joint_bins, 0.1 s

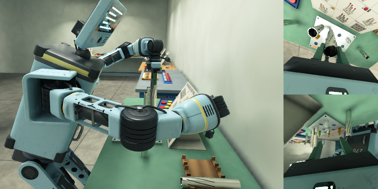R joints 109 43 -86 73 -39 91 -108, 516 -185 197, -42 70 -58, -74 -63 -24, 57. L joints 139 36 -94 101 112 -97 67, 471 160 296, 0 1 -100, 3 -100 -1, 40. Torso joints 427. Base. Camera 277 -885 542, 11 95 -29, 99 -11 2

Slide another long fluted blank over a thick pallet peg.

132 128 124 122 118 133 116 131 128 128 128 128 128 128 128 70 128 128 128 128
